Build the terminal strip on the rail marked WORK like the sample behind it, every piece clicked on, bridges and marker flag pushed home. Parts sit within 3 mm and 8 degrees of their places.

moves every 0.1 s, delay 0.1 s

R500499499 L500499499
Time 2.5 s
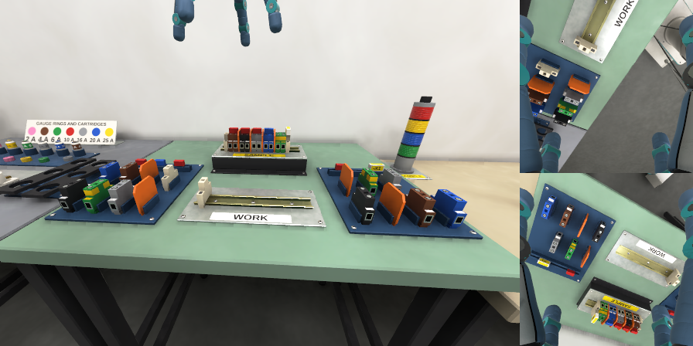C525 R556468297501600499406501535126t500427623i572500623m500572623r428500623e596407236 L491480330499600501594501465126t500573623i573500623m500427623r427500623e421438316 E520525

B504500506
B513500520
R499499501 L499499501 B523501539
B531502553
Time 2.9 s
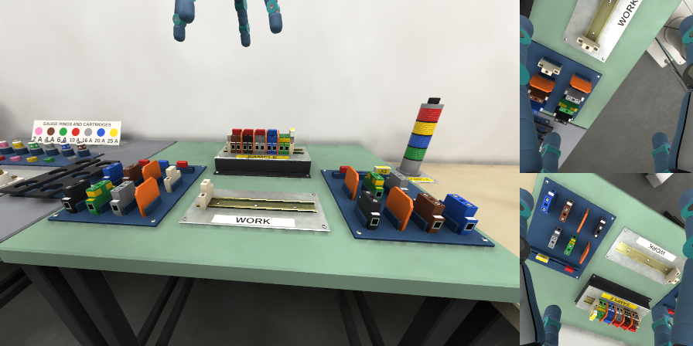C525 R556468297501600500406501535126t500427623i572500623m500572623r428500623e596407234 L491480330499600501594501465126t500573623i573500623m500427623r427500623e422438317 E520525

B535503559
R500499501 B534504553
B528506534
B517508508
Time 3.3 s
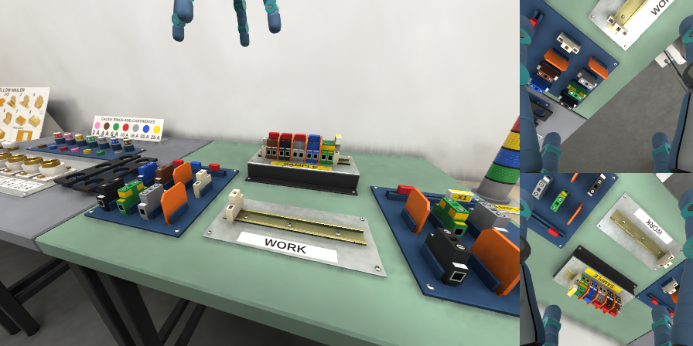C526 R556468297501600499406501535126t500427623i572500623m500572623r428500623e596407236 L491480330499600500594501465126t500573623i573500623m500427623r427500623e421438316 E520525

R501498497 L501498498
hold
R499497495
hold
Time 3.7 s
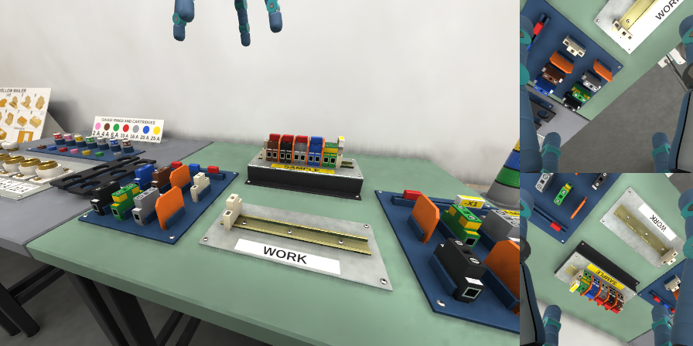C525 R556468297501600500406501535126t500427623i572500623m500572623r428500623e596407237 L491480330499600501594501465126t500573623i573500623m500427623r427500623e421438317 E520525

hold
hold
hold
hold
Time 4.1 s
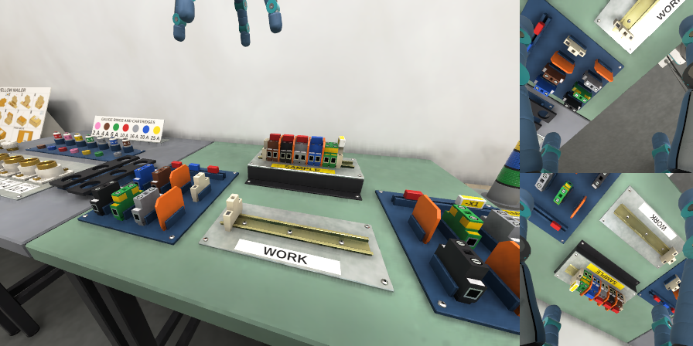C525 R556468297501600499406501535126t500427623i572500623m500572623r428500623e596407236 L491480330499600500594501465126t500573623i573500623m500427623r427500623e421438316 E520525

L499499499
hold
L500498499 B500500500 E494505
E476521
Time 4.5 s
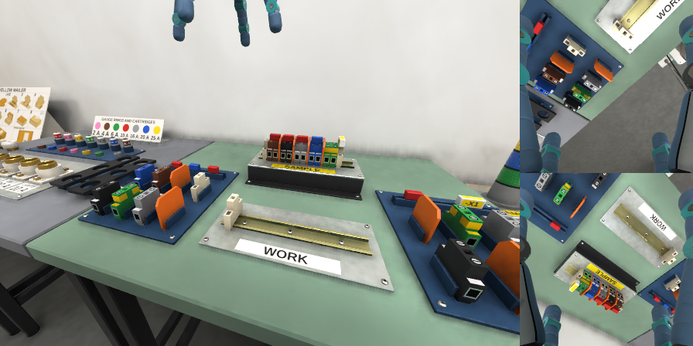C526 R556468297501600499406501535126t500427623i572500623m500572623r428500623e596407236 L491480330499600501594501465126t500573623i573500623m500427623r427500623e421438316 E520525

E455538
E447545
L500499499 E459534
hold
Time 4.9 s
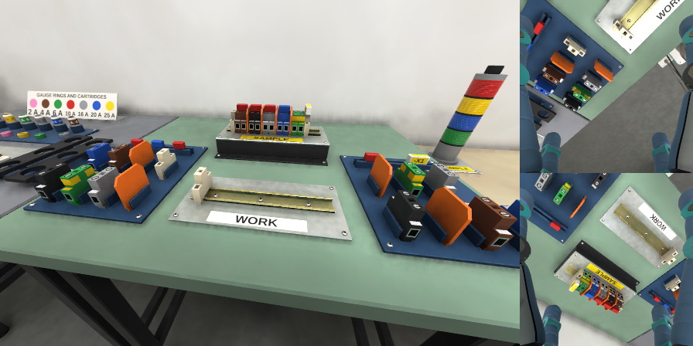C534 R544465307501600499402501519126t500427623i572500623m500572623r428500623e593404253 L474477327499600500598501482126t500573623i573500623m500427623r427500623e408435302 E510534

hold
hold
hold
hold
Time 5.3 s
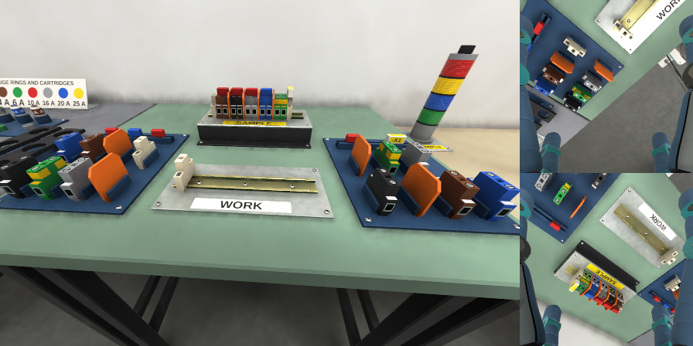C536 R540464309501600499401501514126t500427623i572500623m500572623r428500623e592403258 L469476326499600500599501487126t500573623i573500623m500427623r427500623e404434297 E507536

hold
hold
Li503500499r497500499
Li511500495r489500495
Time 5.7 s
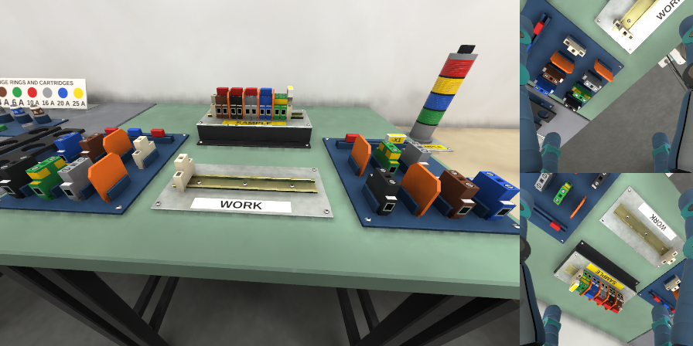C536 R540464309501600499401501514126t500427623i572500623m500572623r428500623e592403258 L469476326499600500599501487126t500573623i573500623m500427623r427500623e404434297 E507536

Li515500492r485500492
Li518500488r482500488
Li513500490r487500490
Li509500493r491500493
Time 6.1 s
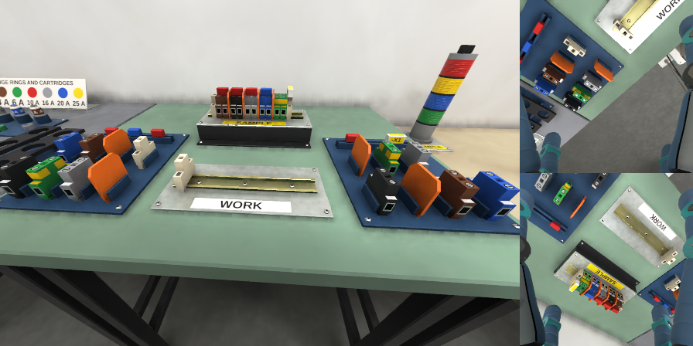C536 R540464309501600499401501514126t500427623i572500623m500572623r428500623e592403258 L469476326499600500599501487126t500573623i589500615m500427623r411500615e404434297 E507536

Li506500495r494500495
hold
hold
Ri504500498r496500498
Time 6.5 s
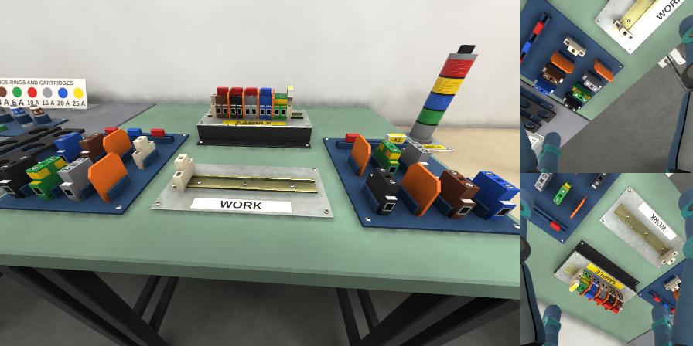C536 R540464309501600499401501514126t500427623i572500623m500572623r428500623e592403258 L469476326499600500599501487126t500573623i596500609m500427623r404500609e404434297 E507536

Ri511500494r489500494
Ri517500490r483500490
Ri516500491r484500491
Ri512500492r488500492
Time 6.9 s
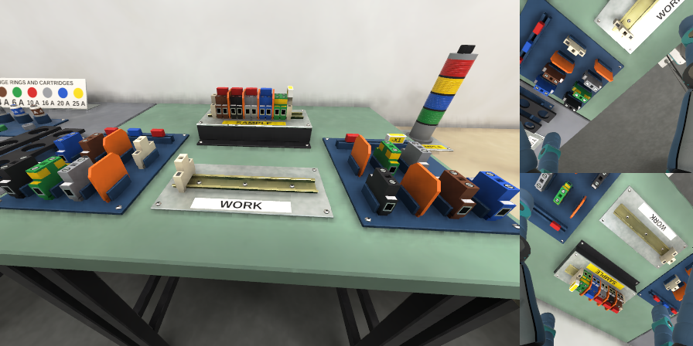C536 R540464309501600499401501514126t500427623i584500617m500572623r416500617e592403258 L469476326499600500599501487126t500573623i596500608m500427623r404500608e404434297 E507536

Ri508500494r492500494
Ri505500496r495500496
Ri502500498r498500498
R500499499t500503500i504500496m500497500r496500496 Lt500497500m500503500
R501502499500499500500t500512500m500489500 L498501499500499500500t500488500m500512500
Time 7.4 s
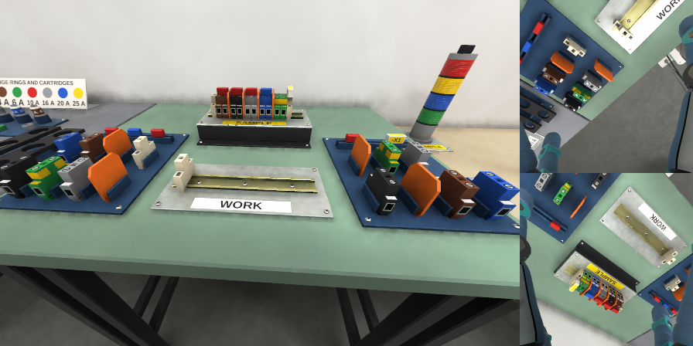C536 R540464309501600499401501514126t500427623i593500612m500572623r407500612e592403258 L469476326499600500599501487126t500573623i596500608m500427623r404500608e404434297 E507536

R504506498501497500500t500512500m500488500 L495505500500497500500t500488500m500512500
R507513497501493500500t500511500m500489500 L490510501499493500500t500489500m500511500
R510519497502489500500t500507499m500490499 L486515502499489500500t500493500m500511500
R512523497502486500500t500505500m500489500 L483519503499486500500t500494500m500511500
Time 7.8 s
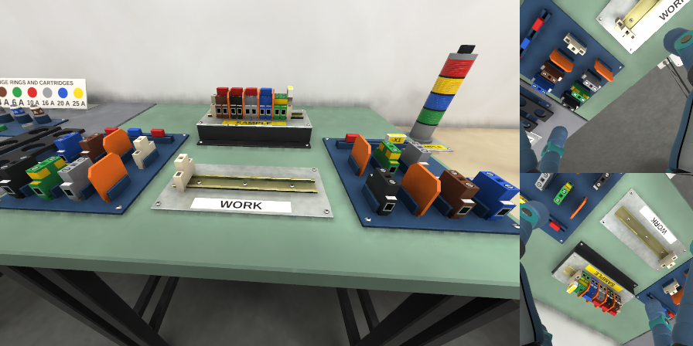C536 R542468308501600500400501508107t500440623i592500612m500560624r408500612e594404258 L467479327499600500600501492107t500560623i596500608m500440623r404500608e402435297 E507536

R513525496503483500500t500505500m500489500 L481520503499483500500t500495500m500511500
R514526496504481500500t500506500m500488500 L481521503498480500500t500495500m500511500
R514526496504479500500t500507500m500489500 L481521503498479500500t500494500m500511500
R514526496503477501500t500508500m500488500 L481521504498477499500t500492500m500512500
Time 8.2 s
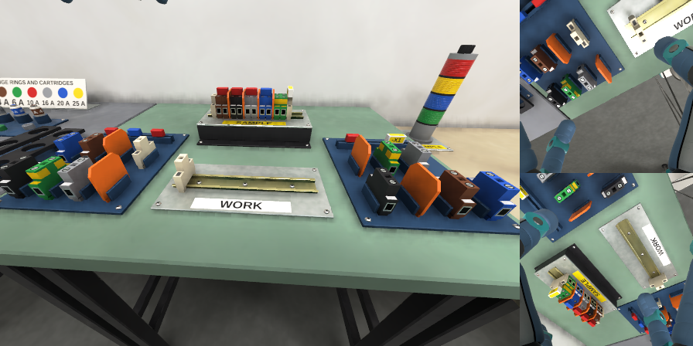C536 R547479307500600505401501483088t500447623i592500612m500548623r408500612e602408259 L459488328500600497599501517088t500553624i596500608m500452624r404500608e396439295 E507536

R514526496503476501500t500508500m500488500 L481521504498476499500t500492500m500512500
R514526496504476501500t500508500m500493500 L481521503498476499500t500492500m500505500
R514526497504476502500t500507500m500494500 L481520502499475499500t500493500m500506500
R514526497503475502500t500511500 L481521503499475499500t500489500
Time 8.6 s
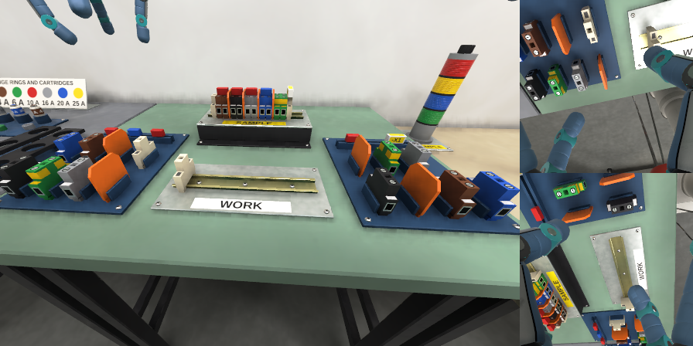C536 R553491306496600509414501449066t500456623i592500612m500535623r408500612e611415259 L451498330503600495586500551067t500544624i596500608m500464624r404500608e389444292 E507536

R514526496503475502500t500504499m500493498 L481521503498475499500t500496499m500507498r500500501e488505492
R514527497503475503500t500516496i502500498m500476491r498500498 L481521503498475498500t500484495i497500503m500525491r503500503
R514526497502475503500t500504500i504500496m500499500r496500496 L481521503499475498500t500495500i500500501m500501500r500500501
R514526497502476502500t500512497i503500498m500487496r497500498e515518498 L481522503499476498500t500488497i498500502m500513496r502500501
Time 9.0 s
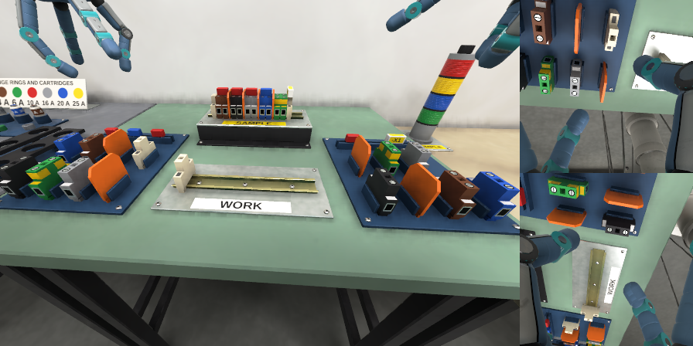C536 R559503305488599510439500421047t500466622i592500612m500527621r408500612e620424258 L443508332507600494561500579048t500534622i596500608m500473622r403500608e384447289 E507536

R514526497502478503500t500497502i505500496m500512504r495500496e512517498 L481521503500478498500t500503502i501500499m500488504r499500499
R514527497501479503500i503500497r497500497e513519498 L481521503500479499500m500491502
R514526497501480502500i503500498r497500498 L482521502500481499500
R514526497501483502500 L482522502500483499500
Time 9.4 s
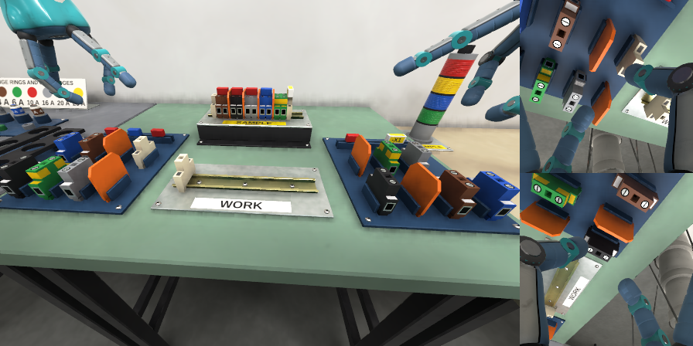C536 R565515304480598506469500405042t500470623i595500610m500526622r405500610e627432258 L435518333511599496530500595043t500530622i594500610m500473622r404500609e379450285 E507536

R513526497501485502500 L482522503500485499500
R511525498501489502500 L484520502500490499500
R510521498500494501500 L487518502500495499500
R507515498 L491513501
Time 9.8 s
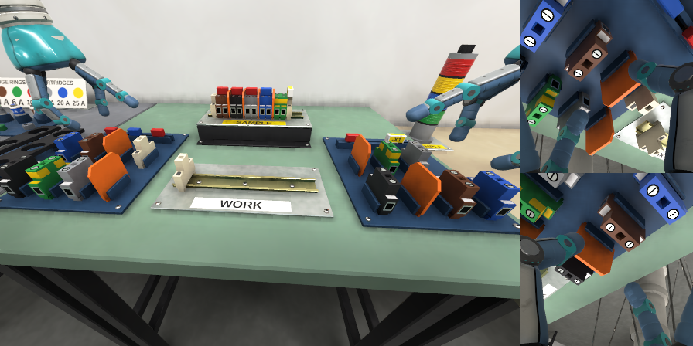C536 R570527303476597502491500400050t500468623i596500609m500532623r404500609e630440257 L427527335514599499509500600050t500532623i594500610m500469623r404500609e375454283 E507536

R504509499 L494508500
R501504499
L499500499
hold
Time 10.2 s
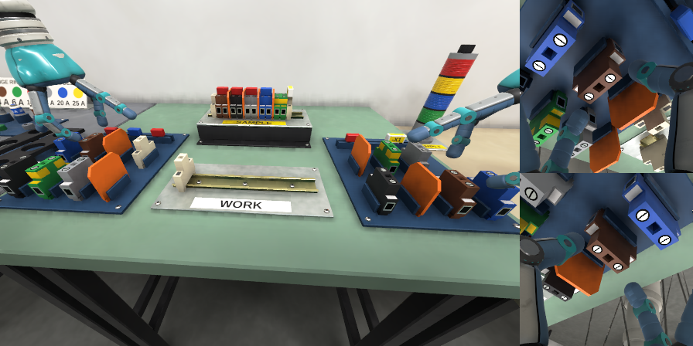C536 R572532302476597502493500400050t500468623i596500608m500532623r404500608e631443258 L424532335514599499507500600050t500532623i595500610m500468623r404500609e375456282 E507536

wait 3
R500498499
R500497499 L500497499
hold
hold
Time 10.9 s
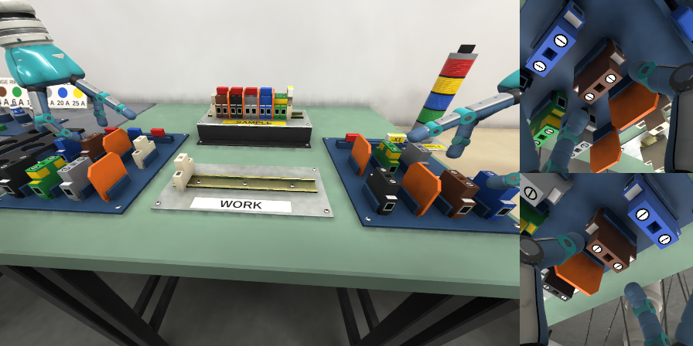C536 R572532302476597502493500400050t500468623i596500608m500532623r404500608e631442258 L424532335514599499508500600050t500532623i595500610m500468623r404500609e374456282 E507536

hold
R498504498 L499502498
R497508497 L498506496
R497510498 L498508496
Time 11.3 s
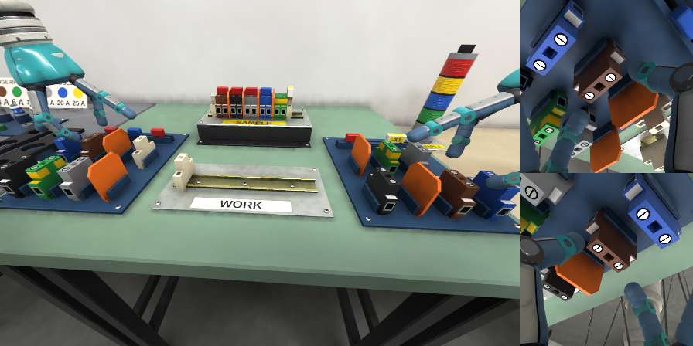C536 R572533302476597502493500400050t500468623i596500608m500532623r404500608e631443258 L424532335514599499508500600050t500532623i595500610m500468623r404500609e374456282 E507536

R498510499t500505500m500496500 L499508497t500496500m500504500
R499508499m500495500 L500506498t500492500m500508500
R500505499t500505500m500495500 L500503499t500490497i501500499m500514496r502500501
Rt500505500m500495500 Lt500498500i502500498m500502500r500500499
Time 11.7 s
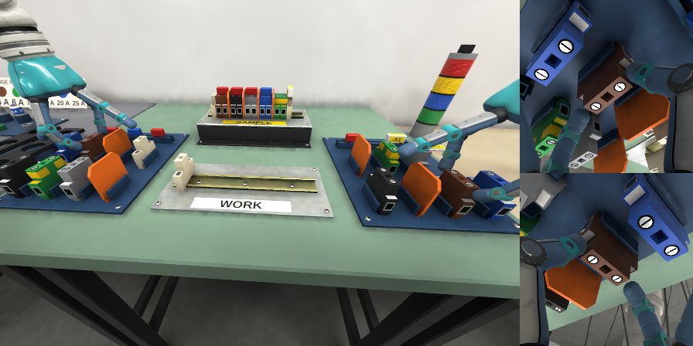C536 R571537302476597502493500400044t500472623i596500608m500529623r404500608e630445260 L424536334514599499508500600044t500528623i595500610m500471623r404500609e374457282 E507536

Rt500505500m500495500 Lt500498499m500503499r499500499
Rt500503500m500497500 Lt500483493i500500499m500523490r501500501
R500498499t500513494i498500502m500480491r502500502 Lt500470482i498500502m500539473
R500494499t500524486i495500504m500465478r505500504 L500495499t500466476i495500504m500544462r505500504
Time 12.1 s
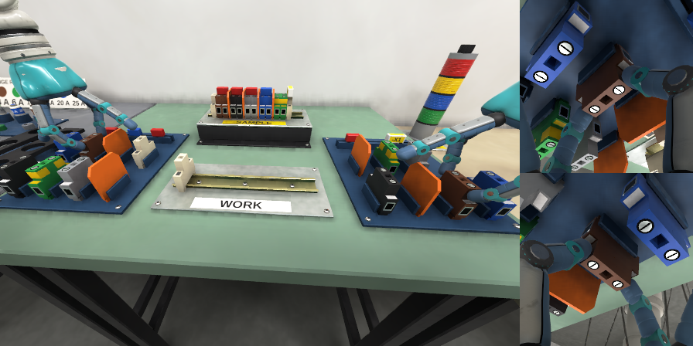C536 R571538302476597502493500400037t500475624i596500608m500526624r404500608e630445260 L424536334514599499508500600036t500525622i594500611m500476622r404500609e374457282 E507536

R500489499t500527483m500462473 L500489499i495500504m500543463r505500504
R500481499t500525485i495500504m500464476r505500504 L500481499i495500504m500544463r505500504
R500475499t500526485i495500504m500463475r505500504 L500475499t500468478i496500503r505500504
R500472499i495500504m500462474r505500504e501485492 L500471499i497500502r506500504e500486495
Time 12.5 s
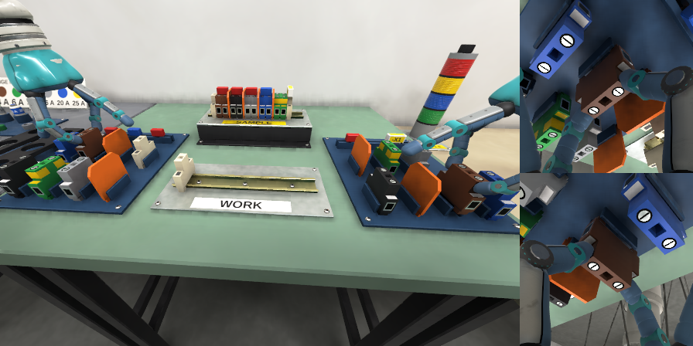C536 R571534301476597502493500400033t500478622i592500612m500524623r408500612e631443259 L424532334514599499508500600033t500522621i589500615m500476622r409500613e374456281 E507536

R499473499t500526484i494500504m500461473r506500504 L500472500
R499478499i494500504r506500504 L500478500i498500501r506500504
R500485499i494500504r506500504 L500485499i498500501r506500503
R500491500i494500503r506500503 L500491499i497500502r506500503
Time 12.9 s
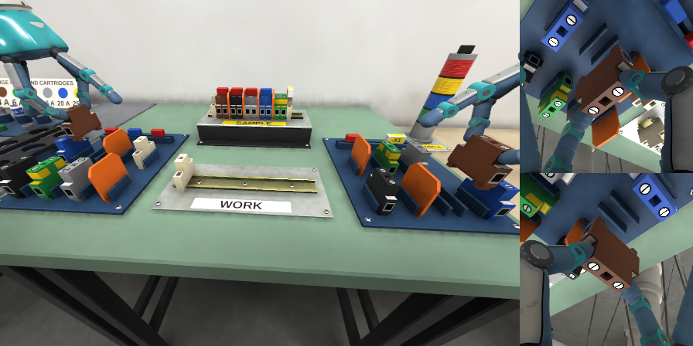C536 R571523301476597502493500400033t500478622i585500617m500524623r415500617e631438255 L424522334514599499508500600033t500522621i585500617m500476622r415500617e373451279 E507536

Li496500502m500544462r506500503
hold
R500499499i496500502r504500502 Li498500501r504500502
Li498500501
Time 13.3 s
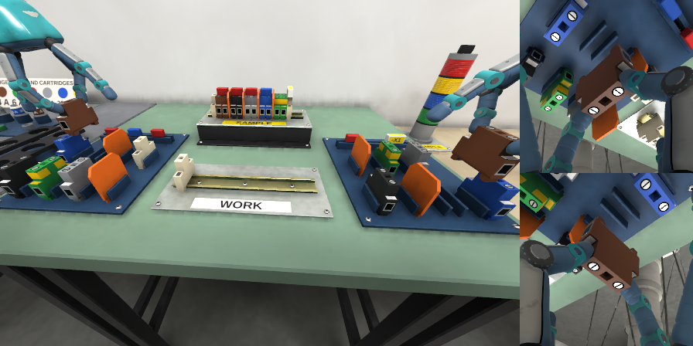C536 R571521302476597502493500400033t500478622i579500620m500524623r421500620e632438255 L424520334514599499508500600033t500522621i581500620m500476622r422500620e373450279 E507536

Li497500501
L503497498
L509495497
L520493494i497500501
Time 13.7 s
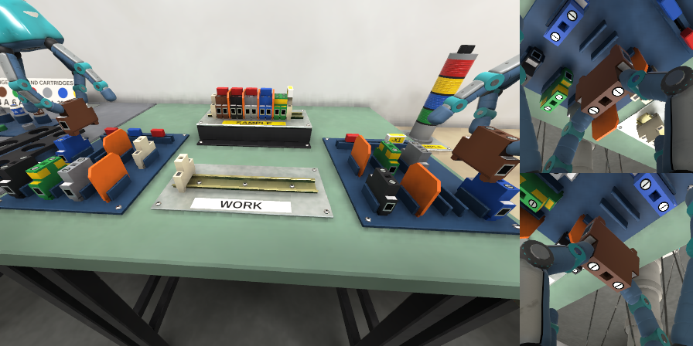C536 R571522302476597502493500400033t500478622i576500622m500524623r424500622e632438255 L424520334514599499508500600033t500522621i578500621m500476622r424500621e373450279 E507536

L532493490
L541494486
L547495485499500500500
L550497484
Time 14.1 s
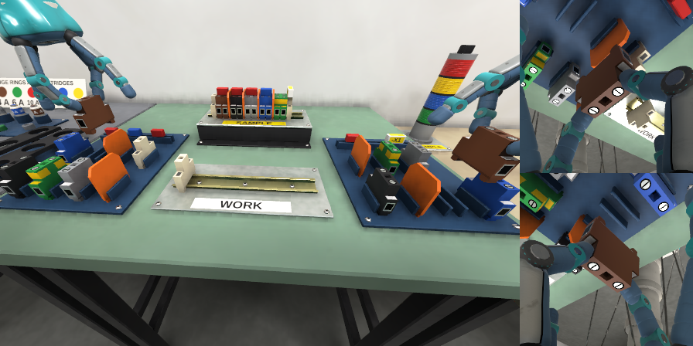C536 R571522302476597502493500400033t500478622i576500622m500524623r424500622e632438255 L439518329514599499508500600033t500522621i575500622m500476622r424500621e379450286 E507536

L550499484e526498523
L550500484e529497523
L549502483
L549505483499500500500
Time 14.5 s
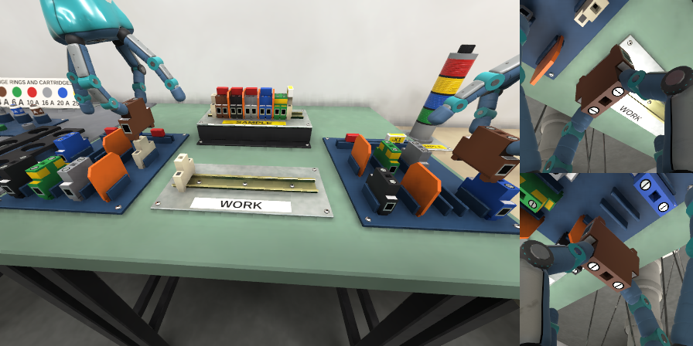C536 R571521302476597502493500400033t500478622i576500622m500524623r424500622e632438255 L461518323514599498507501600033t500522621i575500622m500476622r424500621e391449296 E507536

L548508483
L537516485
L519526490
L505528494
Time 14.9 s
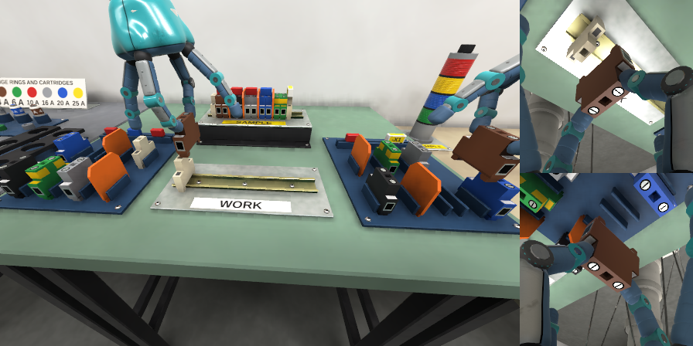C536 R571521302476597502493500400033t500478622i576500622m500524623r424500622e631438254 L478522317513599498508501600033t500522621i575500622m500476622r424500621e402451302 E507536

L498521498
L498511499
L499503499
hold
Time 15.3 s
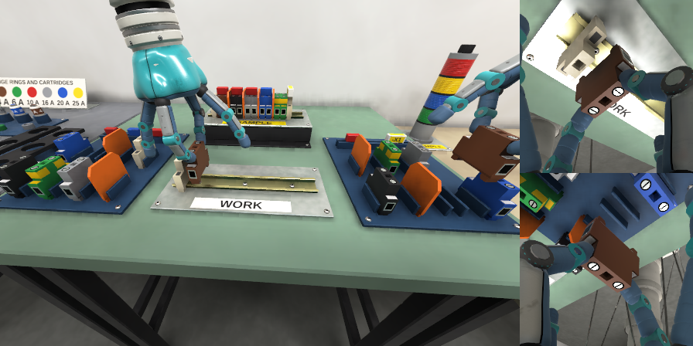C536 R571521302476597502493500400033t500478622i576500622m500524623r424500622e632438254 L479532316514599498507501600033t500522621i575500622m500476622r424500621e404457304 E507536

hold
L493502501
L488505502
L491505501
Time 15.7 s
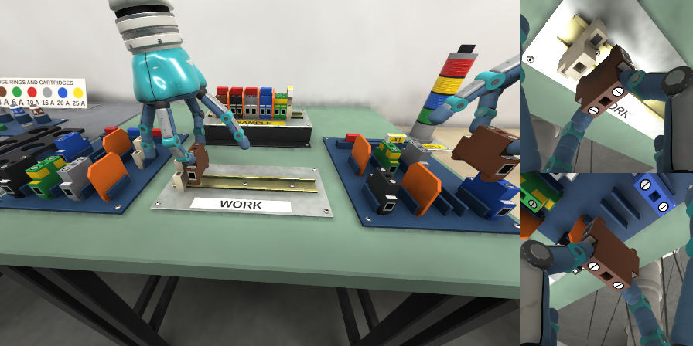C536 R571521302476597502493500400033t500478622i576500622m500524623r424500622e631438255 L477533316514599498507501600033t500522621i575500622m500476622r424500621e402458303 E507536

L497503499t500469479
L500503499
L500504499
L499506499
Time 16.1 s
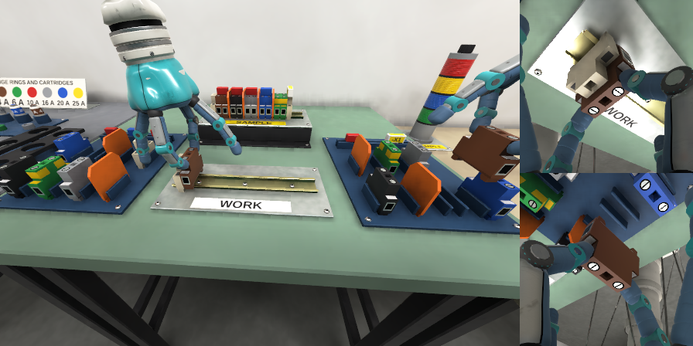C536 R571521302476597502493500400033t500478622i576500622m500524623r424500622e631438255 L476535316514599498508501600033t500522621i575500622m500476622r424500621e402459303 E507536

L499508499
L500510499e504504502
L499513499
L498513499t500468478m500543465
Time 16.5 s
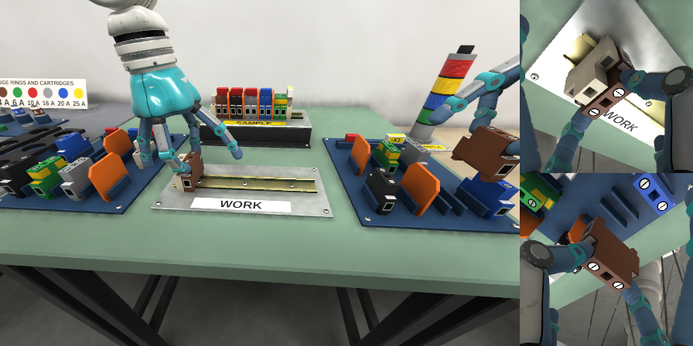C536 R571522302476597502493500400033t500478622i576500622m500524623r424500622e631438255 L476537317514599498508501600033t500522621i575500622m500477621r424500621e402460304 E507536

L498511499
L499506499
L499500498
L499497499
